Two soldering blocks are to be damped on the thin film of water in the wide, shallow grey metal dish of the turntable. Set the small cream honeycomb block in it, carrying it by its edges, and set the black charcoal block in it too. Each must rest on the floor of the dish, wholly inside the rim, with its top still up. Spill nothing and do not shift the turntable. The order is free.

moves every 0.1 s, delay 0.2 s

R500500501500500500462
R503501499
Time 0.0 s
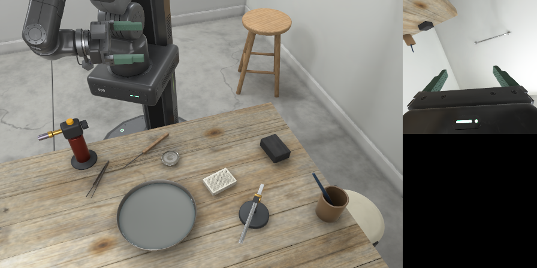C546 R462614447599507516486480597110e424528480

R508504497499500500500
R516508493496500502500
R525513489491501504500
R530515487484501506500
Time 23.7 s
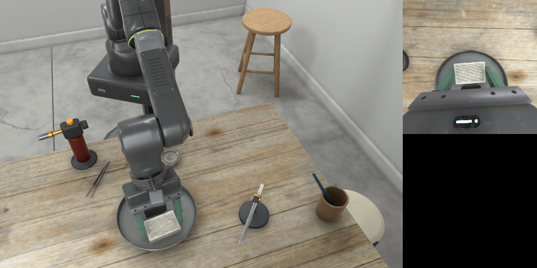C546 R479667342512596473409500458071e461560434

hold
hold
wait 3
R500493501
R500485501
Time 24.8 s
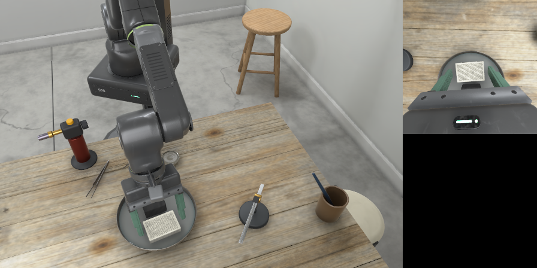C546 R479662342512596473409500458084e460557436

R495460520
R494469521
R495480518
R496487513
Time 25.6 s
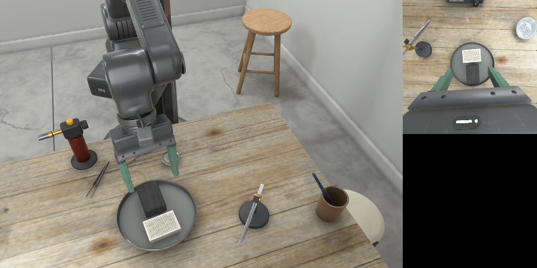C546 R476638352512596473409500458084e455544452

hold
hold
hold
hold
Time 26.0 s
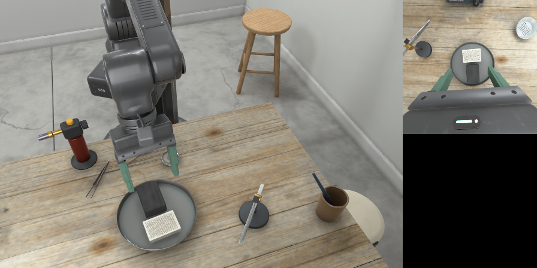C546 R476638353512596473409500458084e455544452

hold
hold
hold
hold
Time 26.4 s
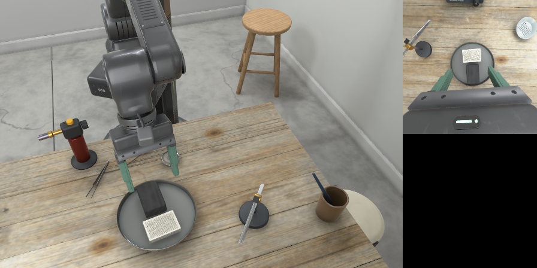C546 R476638353512596473409500458084e455544452

done
